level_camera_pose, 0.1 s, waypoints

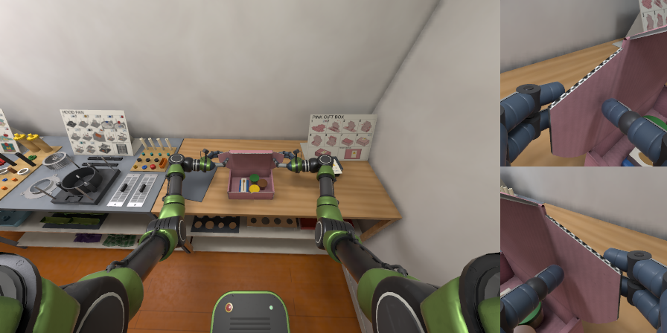R 152 641 639, -66 27 70, 73 0 69, 33, tips 0 -25 145, 12 25 146, -12 25 146. L -143 642 641, 67 27 69, 71 0 -70, 31, tips 0 24 145, 12 -24 146, -12 -25 146. Base. Head 0 48. Camera 821, 0 75 67, 100 0 0
R538660410434527570573500569033t500500500i500500500m500500500 L464660410567527569571500430031t500500500i500500500m500500500 B500500500 E500500

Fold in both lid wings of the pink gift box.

R538660410434527570573500569034 L464660410567527569572500430034t500502501i500499500m500499501 E501500
